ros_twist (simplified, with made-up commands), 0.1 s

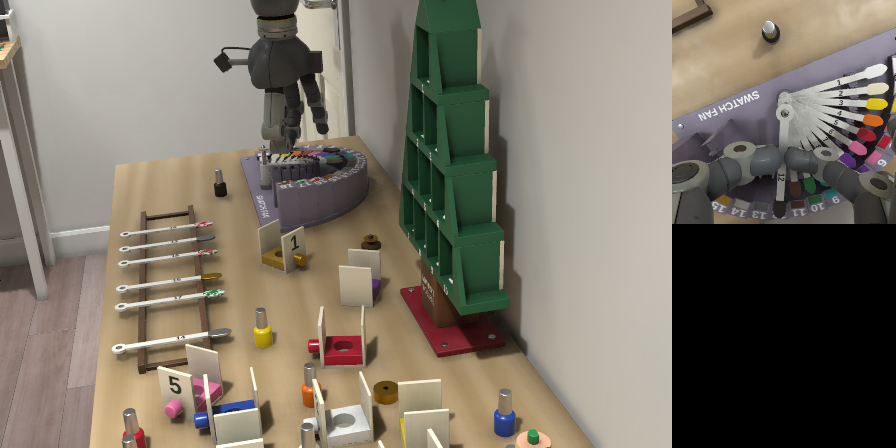R 792 47 78, 0 0 -100, 84 55 0, 1, tips 0 -14 158, 30 106 171, 0 10 160, -30 107 170. Camera -6 -944 513, 61 68 -41, 72 -69 -6

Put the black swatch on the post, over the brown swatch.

twist: {linear: {x: 0.000, y: 0.000, z: 0.000}, angular: {x: 0.00, y: 0.00, z: 0.00}}
gripper: {position: 0.000}
thumb: {thumb_x: 0.000, thumb_y: 0.000, thumb_z: 0.000}
index: {index_x: 0.000, index_y: 0.000, index_z: 0.000}
middle: {middle_x: 0.000, middle_y: 0.000, middle_z: 0.000}
ring: {ring_x: 0.000, ring_y: 0.000, ring_z: 0.000}
